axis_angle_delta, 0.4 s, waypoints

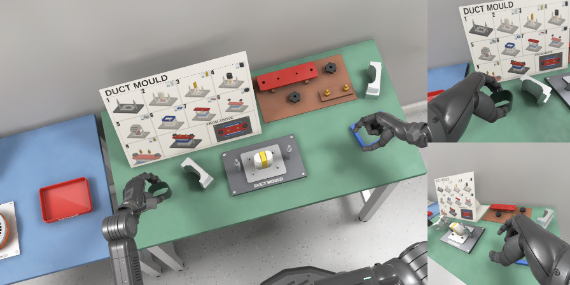R 384 -363 141, 13 74 -66, 98 -18 0, 27, tips 15 17 124, 15 76 125, 6 44 74, -10 40 66, -21 39 59. L 566 202 87, -5 -49 -87, -99 15 -2, 33, tips 15 -21 124, 24 -69 125, 6 -69 125, -10 -42 56, -22 -42 51. Base. Camera 45 136 1641, 34 -9 -94, -49 -87 -10

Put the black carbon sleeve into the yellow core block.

right position: -0.1 0.0 0.0; thumb: 0.0 0.0 0.0; index: 0.0 0.0 0.0; middle: 0.0 0.0 0.0; ring: 0.0 0.0 0.0; little: 0.1 0.0 0.0
left position: -9.7 -12.9 3.9; rotation: -0.02 0.17 -0.99 2.9; gripper: 1.8; thumb: 0.1 -1.6 -0.3; index: -0.1 0.8 -0.2; middle: 0.0 0.7 -0.2; ring: -0.1 0.0 0.1; little: 0.0 0.0 0.0
